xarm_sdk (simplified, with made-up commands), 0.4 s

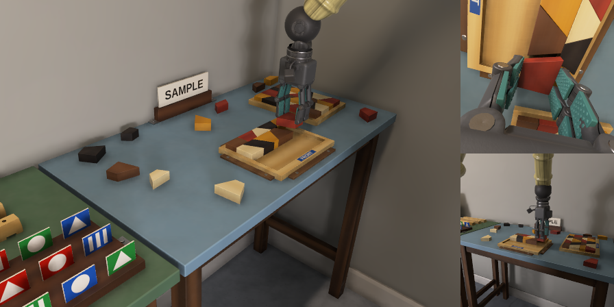R 594 -478 69, 0 -1 -100, 92 -39 0, 49. Camera 440 600 530, 25 -84 -48, -95 -31 4
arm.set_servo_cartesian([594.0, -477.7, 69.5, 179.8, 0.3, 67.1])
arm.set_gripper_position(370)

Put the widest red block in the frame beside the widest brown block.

arm.set_servo_cartesian([594.2, -476.7, 64.2, 179.8, 0.3, 67.1])
arm.set_gripper_position(318)
